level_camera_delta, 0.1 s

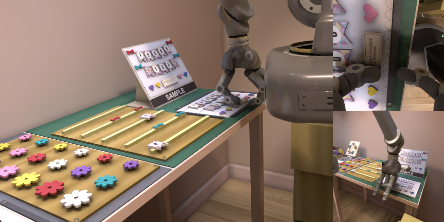R 207 318 1018, 5 100 -3, 81 -6 -58, 25, tips 0 -24 155, 30 124 157, 0 24 161, -30 124 158. Camera 321, -3 30 95, 100 9 0

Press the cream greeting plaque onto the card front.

R514503517499500499502t500498504i500500500m500499500r500501499
